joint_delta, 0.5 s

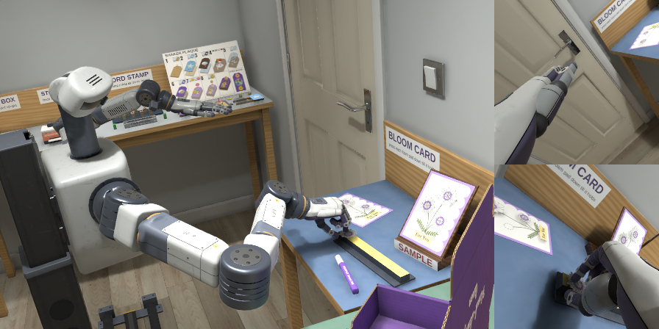R joints 67 67 -74 122 23 -70 77, 583 -303 37, 36 -8 -93, 91 -19 37, 5, tips 15 33 124, 15 61 126, 6 43 74, -10 40 66, -21 39 60. L joints 138 90 -116 128 89 -52 18, 477 302 194, 31 -14 -94, -85 40 -34, 29, tips 55 -104 74, 27 -143 97, 4 -153 102, -17 -145 97, -40 -123 85. Torso joints 553. Base. Camera -103 -1329 757, 37 85 -38, 88 -45 -13

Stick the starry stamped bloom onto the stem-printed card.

R526501480492512506499495t500504500i502490500m500500500r500500500l500500500 L501499501500501499500500t500500500i500500501m500500500r499500500l500500500 T499 B500500500
